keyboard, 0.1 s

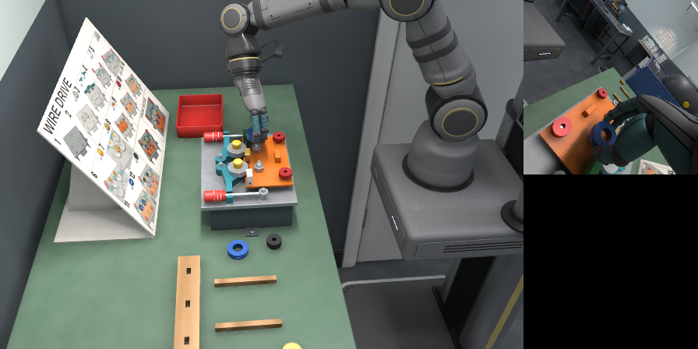R -10 629 855, 0 100 0, 18 0 -98, 33, tips 12 16 104, 21 61 105, 5 62 105. Base. Camera 1583, 0 66 76, 100 0 0

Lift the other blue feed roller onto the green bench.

> d2 f5 w14 e7 x15
